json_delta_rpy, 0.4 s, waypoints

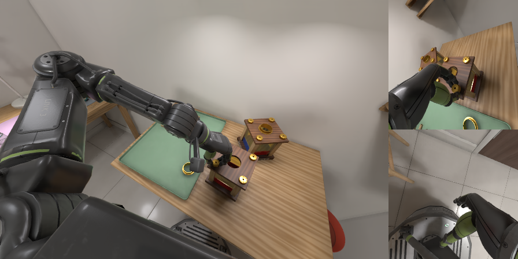R -63 -312 445, 37 52 -77, -37 -67 -64, 96, tips 15 -12 123, 21 106 124, 4 106 125, -13 107 122, -28 104 102. L 322 24 1021, -1 0 -100, -49 87 0, 17, tips 15 -30 124, 24 -62 125, 7 -62 125, -10 -43 55, -22 -42 51. Base. Head 19 48. Camera 94 25 1424, 63 22 -74, 32 -95 0

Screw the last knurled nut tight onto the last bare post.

{"right": {"position": {"x": -0.2, "y": 0.1, "z": 0.1}, "index": {"index_x": 0.0, "index_y": -0.1, "index_z": 0.0}, "ring": {"ring_x": 0.0, "ring_y": -0.1, "ring_z": 0.0}}, "left": {"position": {"x": -1.4, "y": 1.2, "z": -0.8}, "grip": 0.02, "thumb": {"thumb_x": 2.8, "thumb_y": -21.1, "thumb_z": -7.1}, "index": {"index_x": -1.7, "index_y": 10.0, "index_z": -3.9}, "middle": {"middle_x": -0.7, "middle_y": 10.2, "middle_z": -4.3}, "ring": {"ring_x": -0.2, "ring_y": 0.2, "ring_z": 0.1}, "little": {"little_x": 0.4, "little_y": 0.0, "little_z": 0.0}}, "base": {"forward": 0.2, "left": -0.5, "turn_left": 0.0}}
